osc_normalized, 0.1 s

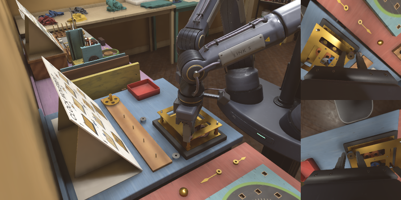R 387 -130 80, 0 0 -100, 16 99 0, 32. L 501 28 79, 0 0 -100, 81 58 0, 32. Base. Camera 835 442 553, -38 -74 -55, -87 48 -5

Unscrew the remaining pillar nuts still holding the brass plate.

[-0.001, -0.001, 0.002, 0.000, 0.001, -0.357, 0.41, 0.002, 0.003, 0.001, -0.007, 0.001, -0.358, 0.41, 0.000, 0.000, 0.000]
